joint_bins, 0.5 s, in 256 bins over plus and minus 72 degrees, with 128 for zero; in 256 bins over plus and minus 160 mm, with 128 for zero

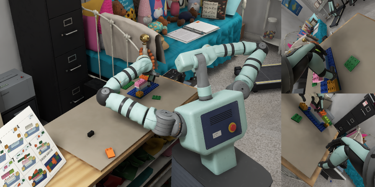R joints 153 95 -105 137 113 -74 74, 463 -180 96, 0 0 -100, 93 37 0, 50, tips 13 8 104, 20 71 106, 5 70 105. L joints 111 63 -59 114 113 -82 52, 523 40 86, 1 1 -100, -61 80 0, 28, tips 13 -11 91, 13 -67 91, 5 -36 62. Torso joints 85. Base. Camera -897 1015 1092, 72 -46 -53, -54 -84 -1

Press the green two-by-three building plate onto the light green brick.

128 128 128 128 128 128 128 158 128 128 128 128 128 128 128 128 128 129 129 121 148 111 128 162 89 128 128 128 128 128 128 128 128 128 128 128 128 128
